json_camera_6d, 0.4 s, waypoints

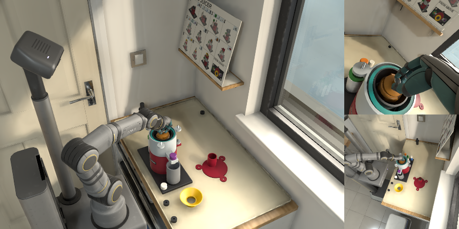R -40 71 1436, -8 63 77, 72 -50 48, 8, tips 14 29 104, 19 50 105, 3 48 104. Base. Camera 1177, 0 -78 -62
{"arm": {"position": [-0.040, 0.071, 1.436], "rotation": [-0.693, -0.590, 0.413, 0.716, -0.503, 0.484], "gripper": 0.008, "thumb": [0.014, 0.029, 0.104], "index": [0.019, 0.050, 0.105], "middle": [0.003, 0.048, 0.104]}, "base": [0.000, 0.000, 0.000]}

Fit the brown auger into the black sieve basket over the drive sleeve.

{"arm": {"position": [-0.040, 0.082, 1.444], "rotation": [-0.693, -0.590, 0.413, 0.716, -0.503, 0.484], "gripper": 0.000, "thumb": [0.017, 0.045, 0.098], "index": [0.016, 0.035, 0.099], "middle": [0.004, 0.046, 0.103]}, "base": [0.000, 0.000, 0.000]}
